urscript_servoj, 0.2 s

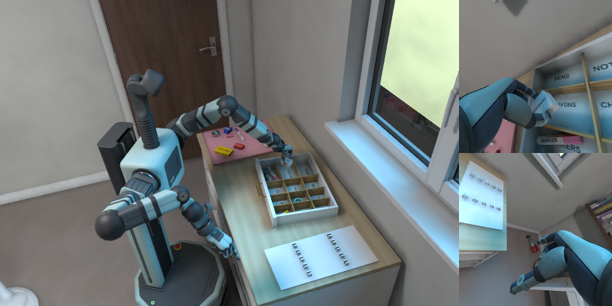R joints 160 64 38 129 72 7 -20, 441 -332 992, 1 0 -100, 97 -25 1, 61, tips 13 -11 103, 12 90 104, 5 37 62, -8 34 55. L joints 126 -1 -10 93 23 -13 50, 561 367 860, 0 0 -100, -45 -89 0, 20, tips 14 -17 104, 13 -61 105, 6 -38 52, -8 -36 47. Torso joints 670. Base. Camera 742 -1071 2025, -25 76 -60, 96 25 -9
servoj([2.7891, 1.1123, 0.6606, 2.2494, 1.2510, 0.1172, -0.3428]) # right
rq_move(62) # right
set_thumb([0.013, -0.011, 0.103]) # right
set_index([0.012, 0.090, 0.104]) # right
set_middle([0.005, 0.037, 0.062]) # right
set_ring([-0.008, 0.034, 0.055]) # right
servoj([2.2047, -0.0231, -0.1684, 1.6225, 0.4096, -0.2234, 0.8798]) # left
rq_move(193) # left
set_thumb([0.014, -0.017, 0.104]) # left
set_index([0.013, -0.061, 0.105]) # left
set_middle([0.006, -0.038, 0.052]) # left
set_ring([-0.008, -0.036, 0.047]) # left
set_torso([0.670])
set_base([0.000, 0.000, 0.0000])

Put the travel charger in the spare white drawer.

servoj([2.7896, 1.1132, 0.6604, 2.2494, 1.2510, 0.1169, -0.3435]) # right
set_thumb([0.013, -0.010, 0.103]) # right
set_index([0.013, 0.089, 0.104]) # right
servoj([2.1536, -0.1120, -0.0955, 1.5026, 0.4858, -0.3593, 0.9739]) # left
rq_move(241) # left
set_thumb([0.015, -0.028, 0.102]) # left
set_index([0.014, -0.050, 0.102]) # left
set_middle([0.005, -0.038, 0.052]) # left
set_base([0.000, 0.000, -0.0001])
